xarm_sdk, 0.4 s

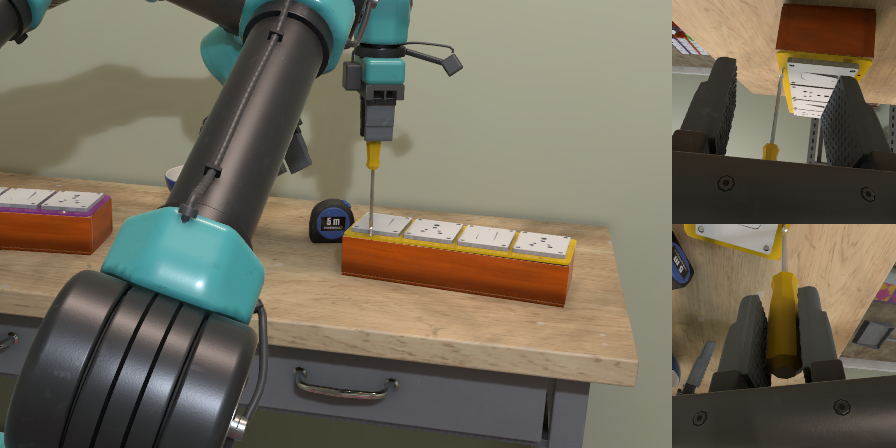R 769 20 219, -1 -1 -100, -77 -64 1, 20. L 761 163 147, -4 -53 -85, 100 -2 -4, 57. Camera -400 -595 506, 82 48 -31, 51 -86 3
right.set_servo_cartesian([769.4, 20.4, 219.4, 179.5, -0.1, -50.3])
right.set_gripper_position(185)
left.set_servo_cartesian([760.6, 162.8, 147.3, -177.3, 31.9, 90.2])
left.set_gripper_position(512)

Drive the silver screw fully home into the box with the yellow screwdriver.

right.set_servo_cartesian([768.3, 19.1, 216.3, 180.1, -0.4, -100.2])
right.set_gripper_position(0)
left.set_servo_cartesian([760.7, 162.8, 147.2, -177.3, 31.9, 90.2])
